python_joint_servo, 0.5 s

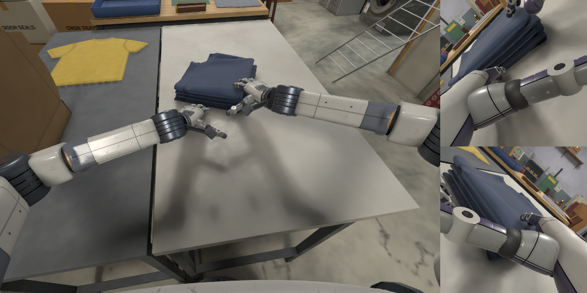R joints 77 42 -94 94 27 -37 65, 684 -125 43, 35 13 -93, 87 32 37, 96, tips 122 1 32, 26 132 109, 4 140 114, -16 134 108, -36 119 90. L joints 61 33 -78 102 22 -59 61, 612 47 -3, 23 -7 -97, -92 30 -24, 96, tips 122 -2 32, 25 -133 108, 7 -135 117, -15 -134 108, -35 -118 91. Torso joints 612. Base. Head -3 52. Camera 126 -3 517, 62 -3 -78, -5 -100 0
right.servo_j([1.351, 0.735, -1.641, 1.648, 0.466, -0.639, 1.142])
right.gripper.move(0.096)
right.move_thumb(0.122, 0.001, 0.032)
right.move_index(0.026, 0.132, 0.109)
right.move_middle(0.004, 0.140, 0.114)
right.move_ring(-0.016, 0.134, 0.108)
right.move_little(-0.036, 0.119, 0.090)
left.servo_j([1.056, 0.568, -1.368, 1.773, 0.386, -1.036, 1.063])
left.gripper.move(0.096)
left.move_thumb(0.122, -0.002, 0.032)
left.move_index(0.025, -0.133, 0.108)
left.move_middle(0.007, -0.135, 0.117)
left.move_ring(-0.015, -0.134, 0.108)
left.move_little(-0.035, -0.118, 0.091)
torso.move(0.612)
base.move(0.000, 0.000, 0.000)
head.move(-0.050, 0.901)

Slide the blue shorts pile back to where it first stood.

right.servo_j([1.423, 0.922, -1.676, 1.867, 0.535, -0.657, 1.105])
right.move_thumb(0.123, 0.001, 0.031)
right.move_middle(0.004, 0.139, 0.114)
right.move_ring(-0.016, 0.133, 0.108)
right.move_little(-0.035, 0.119, 0.091)
left.servo_j([1.051, 0.516, -1.369, 1.744, 0.366, -1.061, 1.079])
left.move_thumb(0.122, -0.001, 0.032)
left.move_middle(0.008, -0.135, 0.117)
left.move_ring(-0.015, -0.133, 0.109)
left.move_little(-0.035, -0.119, 0.092)
